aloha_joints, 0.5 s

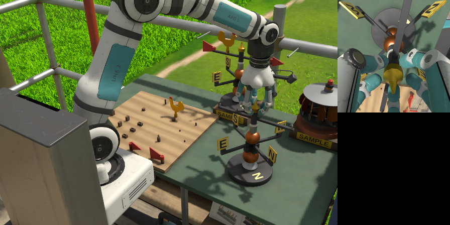R joints 27 20 99 0 61 -163, 537 -244 271, 0 0 -100, -72 70 0, 36, tips 0 -26 147, 25 -8 147, 16 21 147, -15 21 147, -25 -8 146. Torso joints 652. Base. Camera -421 -590 901, 68 49 -54, 56 -83 -5
[0.479, 0.351, 1.726, 0.003, 1.063, -2.848, 0.23, 0.000, -0.026, 0.147, 0.025, -0.008, 0.147, 0.016, 0.021, 0.147, -0.015, 0.021, 0.147, -0.025, -0.008, 0.146, 0.652, 0.000, 0.000, 0.000]

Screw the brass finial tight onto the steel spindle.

[0.478, 0.351, 1.726, 0.002, 1.063, -2.914, 0.16, 0.000, -0.020, 0.147, 0.020, -0.007, 0.147, 0.012, 0.016, 0.147, -0.012, 0.016, 0.147, -0.022, -0.007, 0.147, 0.652, 0.000, 0.000, 0.000]
